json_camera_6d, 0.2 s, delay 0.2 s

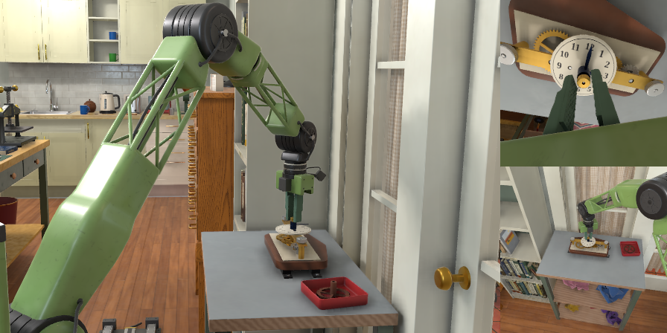R 122 155 1606, -2 99 17, 58 14 -80, 23. Base. Camera 526, 1 -99 -16
{"arm": {"position": [0.122, 0.155, 1.606], "rotation": [0.816, -0.084, 0.573, 0.578, 0.144, -0.803], "gripper": 0.023}, "base": [0.000, 0.000, 0.000]}

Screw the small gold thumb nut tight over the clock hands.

{"arm": {"position": [0.122, 0.154, 1.606], "rotation": [0.984, -0.015, 0.180, 0.180, 0.167, -0.970], "gripper": 0.006}, "base": [0.000, 0.000, 0.000]}
